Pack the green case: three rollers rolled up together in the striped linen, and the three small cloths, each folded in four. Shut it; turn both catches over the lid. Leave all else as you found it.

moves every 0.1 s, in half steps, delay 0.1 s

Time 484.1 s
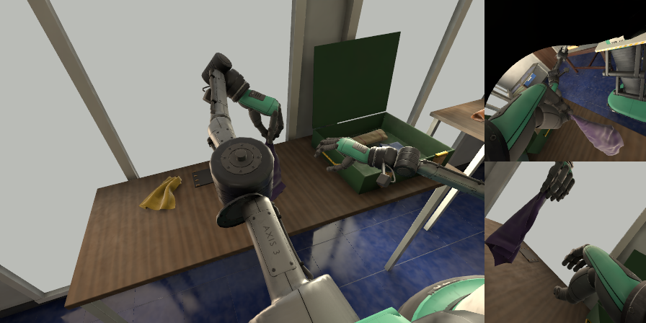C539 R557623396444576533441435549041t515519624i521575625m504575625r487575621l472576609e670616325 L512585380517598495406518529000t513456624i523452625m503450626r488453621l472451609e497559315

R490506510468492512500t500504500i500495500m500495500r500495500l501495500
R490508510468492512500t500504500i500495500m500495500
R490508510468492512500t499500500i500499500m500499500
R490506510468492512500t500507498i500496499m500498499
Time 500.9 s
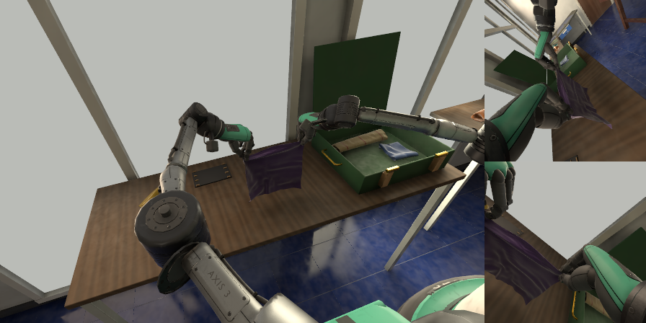C539 R541612410491598519461479590000t516543624i522551626m503547624r487547621l472549609e637582355 L492610395509598518406515468000t513456624i523451625m503448627r488453621l472451609e470572299

hold
R506502501 L495502497
R506506501 L495506497
R506508501 L495508497
R506508501 L495508497
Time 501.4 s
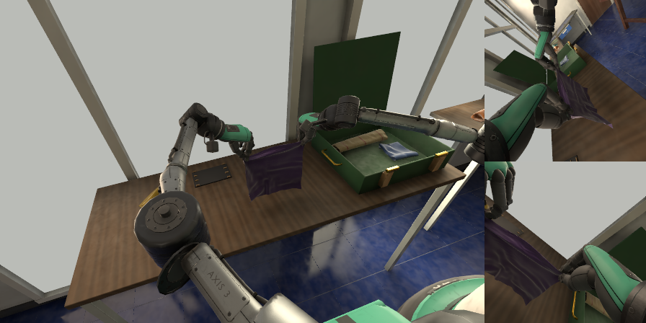C539 R541613409491598519461479590000t516543624i522551626m503547624r487547621l472549609e637582355 L492611395509598518406515468000t513456624i523451625m503448627r488453621l472451609e470572299

R506508501 L495510497
R504508500 L495510497
R504510500 L493512496
R504510500 L493512496e495498493
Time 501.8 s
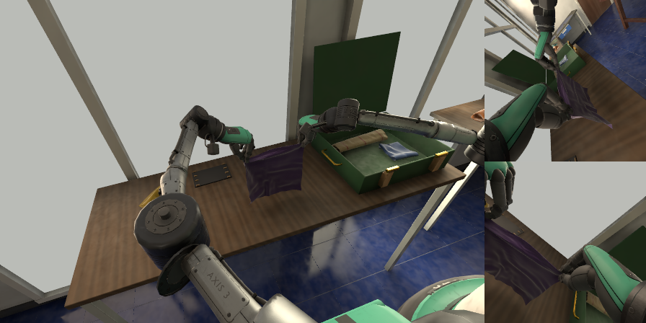C539 R541614409492598519461479590000t516543624i522551626m503547624r487547621l472549609e637583355 L493613394509598518406515468000t513456624i523451625m503448627r488453621l472451609e470573299

R506512501 L495512497
R507512500 L496510495
R507512495e510500499 L498514492
R508512491503500499500e513500498 L498514487
